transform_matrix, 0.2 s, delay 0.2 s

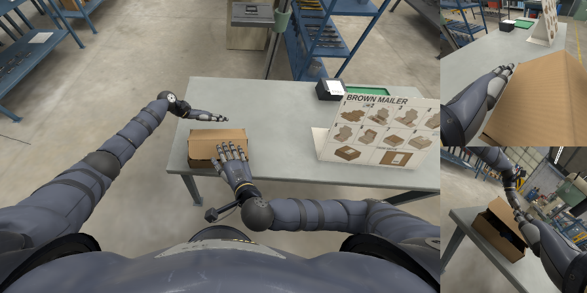R 346 -26 948, 34 8 -94, 91 25 35, 28, tips 56 104 75, 27 143 97, 5 149 107, -18 145 98, -40 123 85. L 550 43 898, -48 -32 -82, -64 76 8, 29, tips 56 -104 74, 27 -143 97, 4 -153 102, -18 -145 98, -40 -122 87. Base. Head 0 59. Camera 119 0 1503, 52 0 -85, 0 -100 0
right matrix: -0.261 0.905 0.335 0.346 0.965 0.247 0.085 -0.026 -0.006 0.346 -0.938 0.948; gripper: 0.028; thumb: 0.056 0.104 0.075; index: 0.027 0.143 0.097; middle: 0.005 0.149 0.107; ring: -0.018 0.145 0.098; little: -0.040 0.123 0.085
left matrix: -0.598 -0.643 -0.478 0.550 -0.562 0.762 -0.322 0.043 0.572 0.076 -0.817 0.898; gripper: 0.029; thumb: 0.056 -0.104 0.074; index: 0.027 -0.143 0.097; middle: 0.004 -0.153 0.102; ring: -0.018 -0.145 0.098; little: -0.040 -0.122 0.087
base: 0.000 0.000 0.000
head: 0.001 1.023

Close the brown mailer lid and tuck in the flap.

right matrix: -0.261 0.908 0.327 0.339 0.965 0.247 0.085 -0.026 -0.004 0.338 -0.941 0.922; middle: 0.004 0.152 0.103; little: -0.040 0.123 0.084
left matrix: -0.640 -0.647 -0.415 0.542 -0.562 0.762 -0.322 0.043 0.525 0.027 -0.851 0.892; little: -0.040 -0.123 0.084
head: 0.000 1.023
